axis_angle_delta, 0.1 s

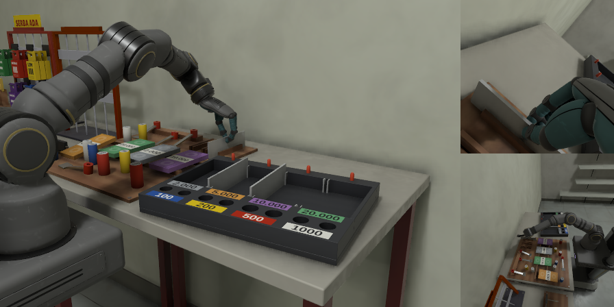R 619 23 43, 16 1 -99, 6 -100 0, 0, tips 13 35 104, 17 46 105, 4 46 105. Base. Camera -228 -644 324, 76 59 -29, 61 -79 -1

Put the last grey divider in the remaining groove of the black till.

position: -0.1 -0.1 2.4; thumb: 0.3 2.7 -1.4; index: -0.1 -2.0 -1.0; middle: 0.0 -0.9 -0.5
base: 0.0 0.0 0.0
